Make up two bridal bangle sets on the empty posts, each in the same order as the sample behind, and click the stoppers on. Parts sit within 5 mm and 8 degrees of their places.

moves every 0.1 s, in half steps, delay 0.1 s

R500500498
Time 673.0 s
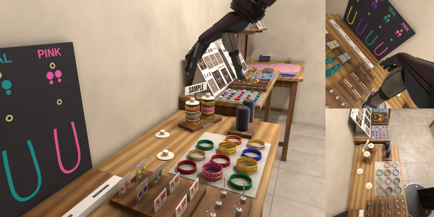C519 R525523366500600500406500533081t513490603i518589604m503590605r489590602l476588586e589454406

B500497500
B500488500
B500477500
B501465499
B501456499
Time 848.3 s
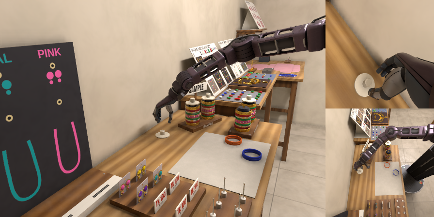C519 R497597491501600500403501524037t513515605i517564605m503564605r489564602l477565592e581524490

hold
hold
hold
R504498498
R504500498
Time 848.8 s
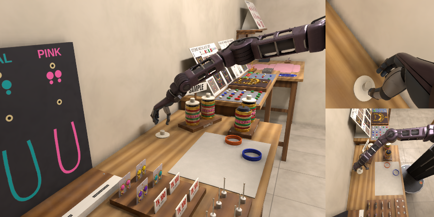C519 R496598491500600500403500526037t513515605i517564605m503564605r489564602l477565592e579525487

R504514500
R504530500
R504544500
R502548498
R502544500
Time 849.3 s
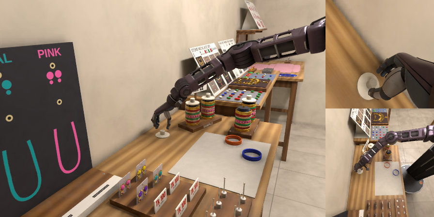C519 R496605491500600500403500526037t513515605i517564605m503564605r489564602l477565592e579528485

R502532498
R504516498500500500500
hold
hold
R502500498
hold
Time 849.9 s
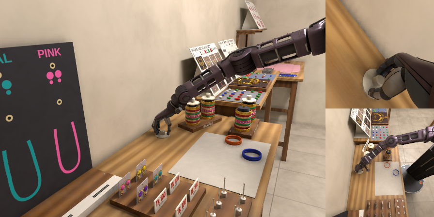C519 R496610491500600500403500526037t513515605i517564605m503564605r489564602l477565592e578534481

Rt500512499i500488500m500489500r500488500l500489500
hold
Rt500511500m500489500r500494500
Rt501512497i500494498m500497499r500496499
Rt502522492i500489496m500498498l501498500
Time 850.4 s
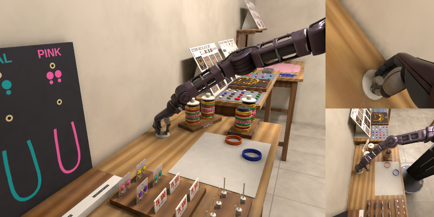C519 R496610491500600500403500526019t513523605i517555606m503554605r489554603l476555592e577534481

Rt504530486i500487494m501495497
R504488500t503526488m501493497
R510464499500498500500t503526488i499484494m501490496r500498500l500498500
R522432498500494500500t502521491i498486495
R542408498500486500500t501517494i498488496m500490497e544426582
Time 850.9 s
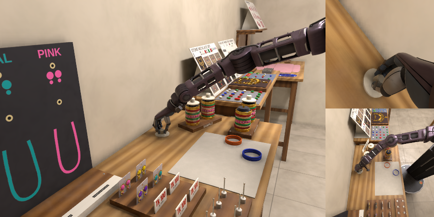C519 R496608491500600500403500526013t513529603i519553604m503556605r489552602l477553592e578532483

R562398498500480500500t502520492i498487496e567422590
R576398497498476500500t502523490i499485495m501490497
R586406496498474500500
R594414495500470498500t502522491i500487495
R602424496500468498500t502519492i499488495
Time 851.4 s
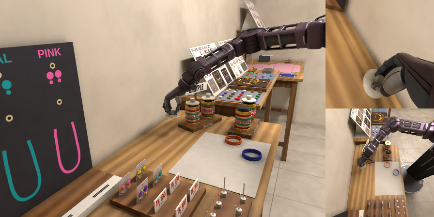C519 R511585491499600500400499510013t513528603i518552605m503556605r489550602l477552592e595515504

R608436496500468498500t502518493i499489496m500491496
R614450495498468498500t502517494i499490497
R620460497498468498500t502516494m500492497
R624472496498468498500i499490497
R624486496500468498500t501516494e618500513
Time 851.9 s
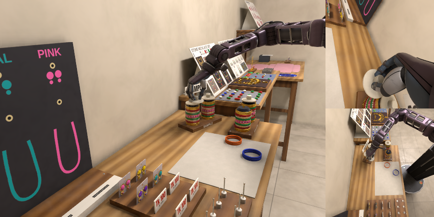C519 R537570491499600500401499483013t513528604i518552605m503555605r489550602l477552592e622511516

R624498496500468498500t501515495i499491497e619504505
R624508496500470498500e616502497
R622516494498472498500e613498489
R622524494500474498500e609494482
R604526496500480498500e592494479
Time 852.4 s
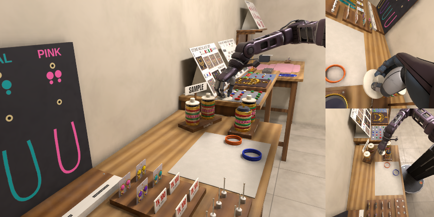C519 R568570490500600500409500459014t513527604i518552605m503555605r489550602l477552592e651511517

R582524496500488498500e572494479
R552518497498494498500e545500484
R524508498t501513496i499493498m501493498
R506502497500498498500t500509497i499494498m501494498
hold
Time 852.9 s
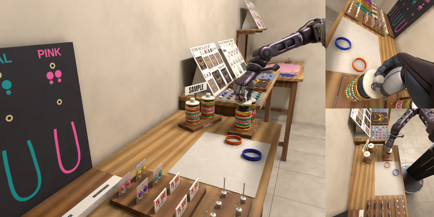C519 R586575490500600500413500450014t513527604i518552605m503555605r489550602l477552592e667510512

R498500498
R498502498t501511497
R500508498498500500500t501513496
R500516496i500493498
R500522496
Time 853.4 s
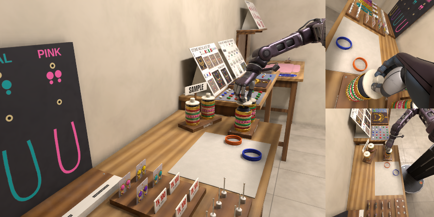C519 R586576490500600500413500450014t512526604i518552605m503555605r489550602l477552592e666510513

R498520496
hold
Rt502514495i499492497m500492497
R502502500t502512496i499493497m500493497
hold
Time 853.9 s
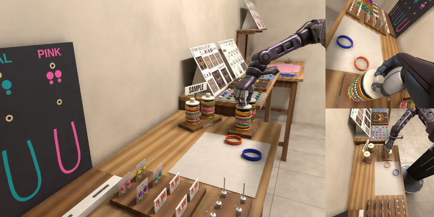C519 R585579489500600499413499450014t512527604i518552605m503556605r489550602l477552592e665511513

Rt502514495i499492497m501492497
R500504498t503520492i499488496m501490496
R500512498t503523490i499487495
R500516498t503524490i499485495m501489496r500499500l500499500
R502520498t502522491i499488495
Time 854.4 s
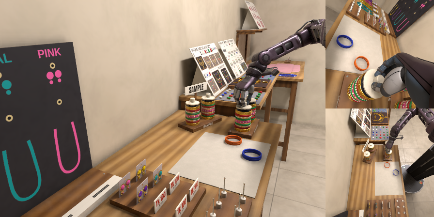C519 R585580490500600499413499450013t513528604i518552604m503555604r489550602l477552592e665511513

R500524498t503524490i498486495
Rt503525489i498488496m500492498
R502518500t503524490
R500510500t503523490m500493498
R500500500
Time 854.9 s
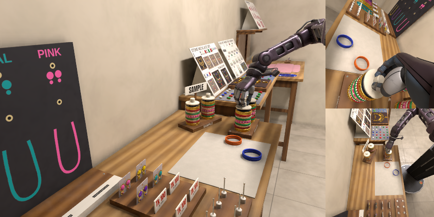C519 R585580489499600499413499450013t512528604i517552605m503555604r489549602l477551592e664511513

R500490500t503521491i500489496
R500486500t503520492m501493498
Rt502518493i500489496
Rt501516493i499490496
Rt501515494
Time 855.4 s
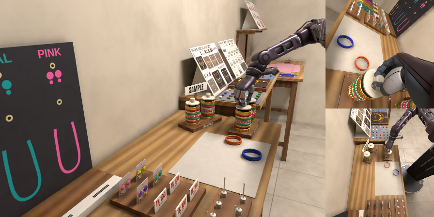C519 R586579490501600499414500450013t513529603i519553605m503557606r489549602l477551592e665510513

Rt501513495i498491497
Rt500510497i499493498m501494498
R500490498t500503499i500498499m500498499
Rt500499500i501501500m500501500r500501500l500501500
R500490498t500497500i500503500m500503500r500504500l500504500
R500490498t500495500i500505500m500505500r500506500l500506500e504506498
R498478496t499480500i500517500m500516499r500520500l499517500e506504497
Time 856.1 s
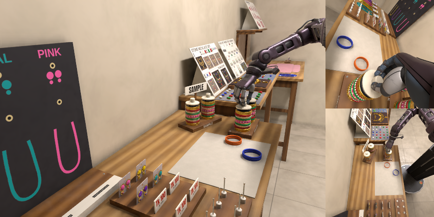C519 R586578490500600499413499450017t514527604i519555605m503559606r489550602l477552592e665510513

R493462493t499477500i499522499m500517499r500519501l498522499e506496499
R480446476t499481500i499516500m500512499l500517499e490494505
R464438459r500510500l502508499
R446444443l502502500
R435458434
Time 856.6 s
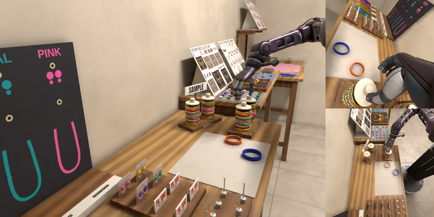C519 R582568486500600499413499450059t512504604i518576605m503576605r489572603l476575591e664509513

R431472428l500501500
R433480428l500502499
R444486441
R460492458
R480496476
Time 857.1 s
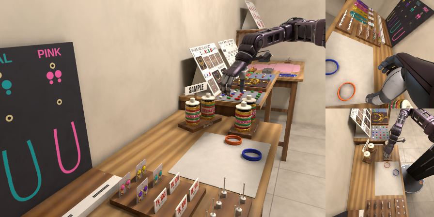C519 R567561470501600499414500450060t512503604i518576605m503576605r489576602l477575592e642508518

hold
hold
hold
R500500498
hold
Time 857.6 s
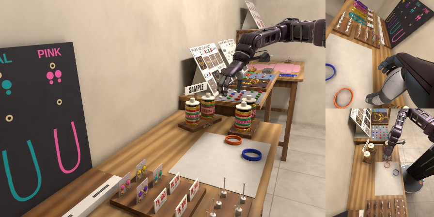C519 R564560467500600499413500450060t512503604i518576605m503576605r489576602l478575592e638509518

hold
hold
hold
hold
hold
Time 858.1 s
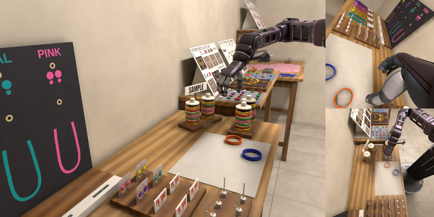C519 R564560467500600499413500450060t512503604i518576605m503576605r489576602l478575592e638509518

hold
hold
hold
hold
hold
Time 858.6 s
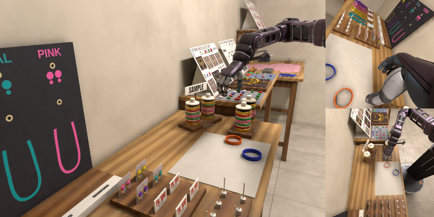C519 R564560467500600499413500450060t512503604i518576605m503576605r489576602l478575592e638509518

done
